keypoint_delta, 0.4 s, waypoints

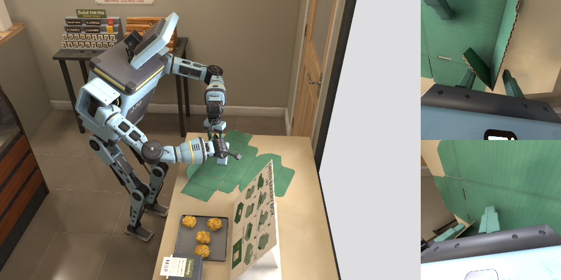R 55 1243 1441, 18 82 55, -14 57 -81, 0. L 2 1214 1565, 2 100 -2, -89 3 46, 55. Base. Camera 1259, -1 61 79, 100 2 0

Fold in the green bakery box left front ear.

R499515501498503498498503498 L493501463522498490461504521 B500500500
